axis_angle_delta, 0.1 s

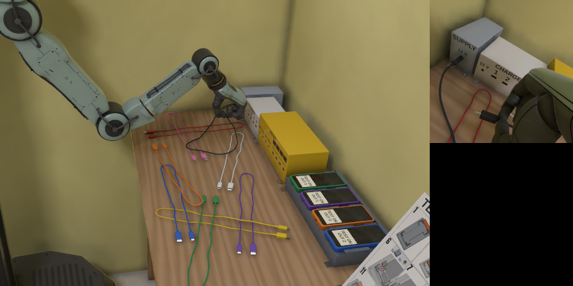R 707 60 60, -9 18 -98, 99 -7 -10, 0, tips 22 48 129, 25 66 131, 8 52 85, -13 49 75. Base. Camera 123 -1372 830, 31 81 -49, 94 -33 5

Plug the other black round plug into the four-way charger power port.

position: 0.3 1.4 0.2; rotation: 0.10 0.09 -0.99 15.1; thumb: 0.1 0.3 -0.1; index: 0.1 -0.4 -0.2; middle: 0.0 0.0 0.0; ring: 0.0 0.0 0.0
base: 0.0 0.0 0.0
